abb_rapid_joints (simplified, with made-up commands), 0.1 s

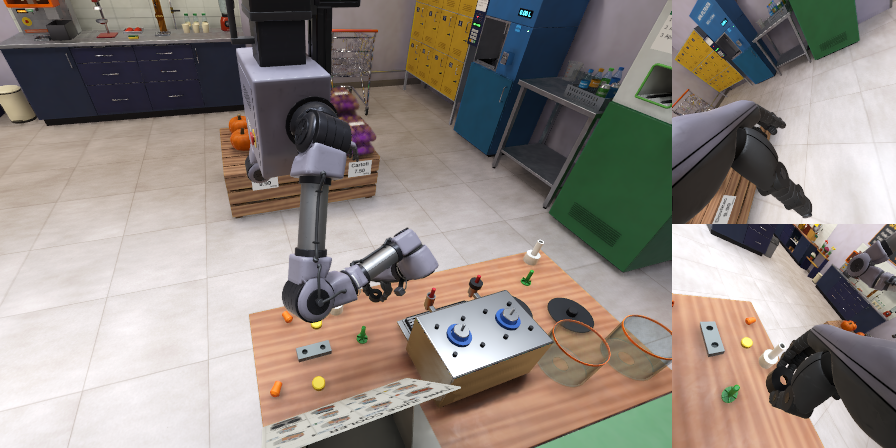R joints -26 35 126 68 -102 -99, 188 -301 209, 0 -1 -100, -56 83 0, 31, tips 14 23 124, 22 69 125, 5 69 125, -12 43 56, -28 40 51. L joints -21 7 133 -14 -81 33, 340 340 292, 0 0 -100, -87 -50 0, 96, tips 15 12 123, 26 -105 124, 5 -106 125, -16 -106 122, -40 -102 103. Torso joints 607. Base. Camera -174 -871 1038, 28 72 -64, 94 -34 3
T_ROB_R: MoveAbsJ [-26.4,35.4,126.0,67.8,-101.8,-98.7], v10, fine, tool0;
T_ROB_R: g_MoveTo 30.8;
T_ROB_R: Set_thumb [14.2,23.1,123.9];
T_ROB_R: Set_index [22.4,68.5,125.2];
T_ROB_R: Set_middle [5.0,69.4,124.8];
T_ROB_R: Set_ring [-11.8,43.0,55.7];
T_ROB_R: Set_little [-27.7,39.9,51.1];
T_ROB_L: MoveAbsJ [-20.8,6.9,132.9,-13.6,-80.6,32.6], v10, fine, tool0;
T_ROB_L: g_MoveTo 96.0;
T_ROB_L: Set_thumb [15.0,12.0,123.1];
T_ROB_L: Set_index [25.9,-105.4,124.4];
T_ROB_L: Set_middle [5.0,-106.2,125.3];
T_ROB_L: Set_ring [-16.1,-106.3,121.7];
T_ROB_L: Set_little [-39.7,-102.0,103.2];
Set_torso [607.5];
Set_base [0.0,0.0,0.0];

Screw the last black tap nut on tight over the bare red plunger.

T_ROB_R: MoveAbsJ [-18.6,43.0,122.8,78.1,-97.5,-90.1], v500, fine, tool0;
T_ROB_R: g_MoveTo 15.9;
T_ROB_R: Set_thumb [19.9,64.0,106.9];
T_ROB_R: Set_index [20.5,48.1,118.1];
T_ROB_R: Set_middle [5.0,48.5,115.9];
T_ROB_R: Set_ring [-11.6,43.1,55.8];
T_ROB_R: Set_little [-27.5,40.0,51.0];
Set_base [-0.1,0.0,0.0];
